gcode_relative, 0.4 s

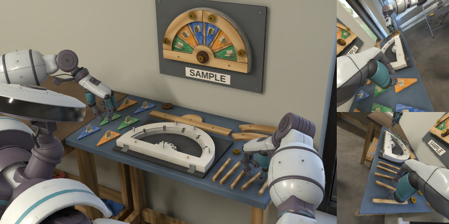R 789 -126 865, 0 4 -100, -4 100 4, 11, tips 21 36 153, 23 80 155, 9 54 93. L 558 433 936, 6 -8 -100, -57 82 -10, 4, tips 21 -41 153, 24 -76 155, 9 -54 93. Camera -110 -924 1755, 51 72 -48, 80 -60 -5

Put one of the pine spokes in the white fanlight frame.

T1 G91 G1 X0.2 Y-0.1 Z-7.0 A0.0 B0.0 C0.0 S11.4
